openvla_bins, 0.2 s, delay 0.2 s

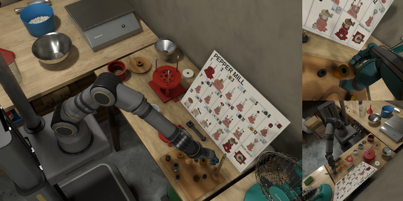R 211 241 1217, 0 58 81, 100 4 -3, 44, tips 13 11 104, 18 68 105, 3 68 105. Base. Camera 1183, 0 -58 -81

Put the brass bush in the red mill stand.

128 128 129 128 128 128 138 128 128 128 128 128 128 128 128 128 128 128 128
